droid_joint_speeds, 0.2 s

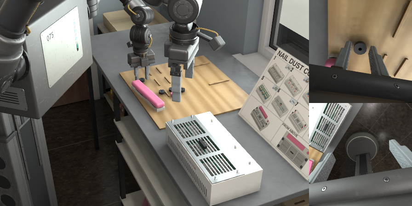R joints 148 -1 -146 96 -28 53 -173, 518 -99 435, 0 0 -100, 0 -100 0, 110. L joints 88 107 -131 118 -50 -18 44, 157 575 30, 0 0 -100, 77 64 0, 36. Torso joints 765. Base. Camera 752 -1014 988, -27 80 -54, 95 31 -1

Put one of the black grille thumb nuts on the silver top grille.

[0.00, 0.00, 0.00, 0.00, 0.00, 0.00, 0.00, 0.00, 0.00, -0.01, 0.00, -0.01, 0.00, 0.00, 0.00, 1.00, 0.000, 0.000, 0.000, 0.00]
